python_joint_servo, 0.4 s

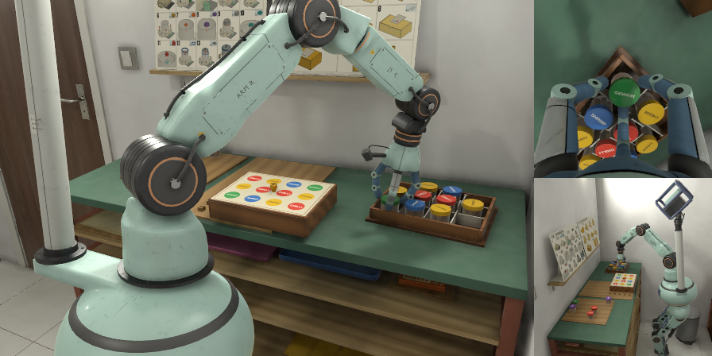R joints 33 41 82 14 58 -49, 468 -276 54, -2 17 -98, 99 13 0, 49, tips 0 -32 147, 29 16 147, -28 16 147. Torso joints 280. Base. Camera -568 -490 535, 82 44 -37, 46 -89 -5
arm.servo_j([0.579, 0.714, 1.434, 0.244, 1.012, -0.851])
arm.gripper.move(0.049)
arm.move_thumb(0.000, -0.032, 0.147)
arm.move_index(0.029, 0.016, 0.147)
arm.move_middle(-0.028, 0.016, 0.147)
torso.move(0.280)
base.move(0.000, 0.000, 0.000)

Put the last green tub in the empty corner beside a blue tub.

arm.servo_j([0.579, 0.691, 1.434, 0.240, 1.034, -0.845])
arm.gripper.move(0.054)
arm.move_thumb(0.000, -0.036, 0.147)
arm.move_index(0.031, 0.018, 0.147)
arm.move_middle(-0.031, 0.018, 0.147)
